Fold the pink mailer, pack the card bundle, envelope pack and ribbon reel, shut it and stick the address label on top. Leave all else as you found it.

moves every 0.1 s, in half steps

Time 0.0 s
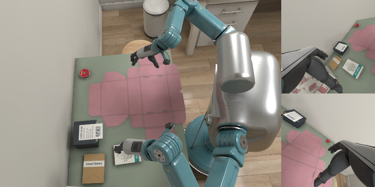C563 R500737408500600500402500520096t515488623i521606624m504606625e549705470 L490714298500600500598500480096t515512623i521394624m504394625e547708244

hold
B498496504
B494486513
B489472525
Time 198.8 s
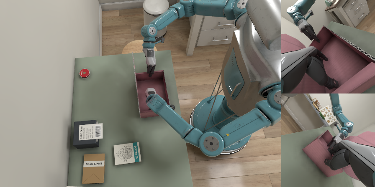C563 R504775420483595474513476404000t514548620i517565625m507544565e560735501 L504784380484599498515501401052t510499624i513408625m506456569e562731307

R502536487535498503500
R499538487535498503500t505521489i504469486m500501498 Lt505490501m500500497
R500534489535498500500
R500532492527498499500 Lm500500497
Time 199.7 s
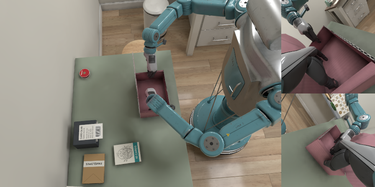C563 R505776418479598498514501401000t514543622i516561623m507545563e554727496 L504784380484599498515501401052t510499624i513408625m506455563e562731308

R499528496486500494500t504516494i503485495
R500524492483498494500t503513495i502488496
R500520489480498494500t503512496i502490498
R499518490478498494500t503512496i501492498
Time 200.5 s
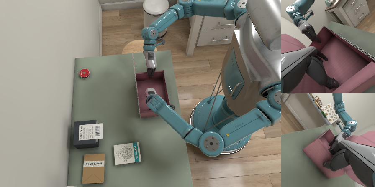C563 R505777417482595475513477404000t514537624i517558624m507546562e559734499 L504784380484599499515501401052t511499624i513408625m506455563e563731307

R500538489
R502542487
R502544487t502513496
hold
R502544490
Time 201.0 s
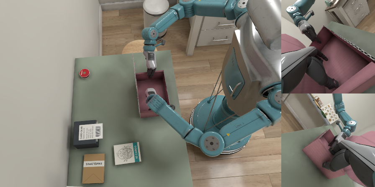C563 R505777417481595474513476404001t514535625i516557623m507546561e559735499 L504784380484599499515501401052t510499624i513408625m506455564e563731307

hold
hold
R502532490504498496500t501508498i500499500m500499501
R502518490507498496500t500501500i500499500m500500501e492492494
R502510490t500499500i500501500
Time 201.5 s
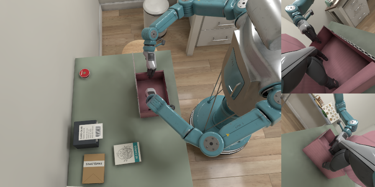C563 R505777417482596477513480403002t514534625i516557623m507546560e558733499 L504784380484599499515501401052t511499624i513408625m506455564e563731307

R502504493502498496500t500499500i500502500 L503526494
R500494497t501499499i500503500m500500501 L504502493
R497482500t501499499i500504500 L504470493t504492501i502507501
R499462501t501491499i499510501m500500503 L503430497t503497500i501504500m500500501
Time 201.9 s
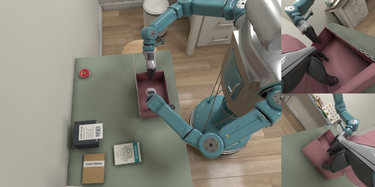C563 R505775416484596478514480403006t514532625i516559623m507546561e558732499 L504782379486599498514500401042t514492625i515414626m506455564e563729306

R500450503t501486500i499517502m500499505 L501398499t501507500i500494499m500501510
R500444503t501487500i499515502m500497508 L506396492501496499500e495442483
R497462500i500509501m500499506 L505434490501494499500m500501508e499462484
Rt500497500i500502500m500500506 Lm500500503
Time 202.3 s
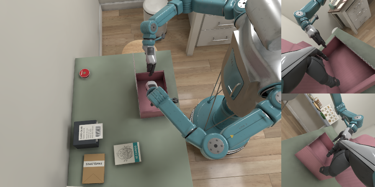C563 R505765417483596478514480403027t515518624i515576625m507544569e557728500 L505762378486599498517501401051t515498625i515409625m506457574e562720303

Rt500499500m500500505
R500500500 L500500500
R500492500 L500488497
R501480501500500503500 L500472494499496499500
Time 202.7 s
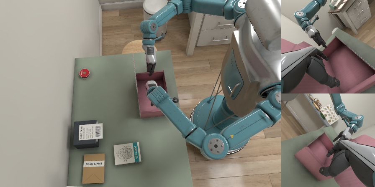C563 R505764417484596477514480403027t515518624i515575625m507544574e557727500 L505761378486599499517501401051t515499625i515409625m506457574e562719303

R505470509500506500500 L508468479500486497500
R512460519502516496500 L524472456502474496500
R517462527502526493500 L535480440503466494500
R521478535503532492500 L538488435503462494500
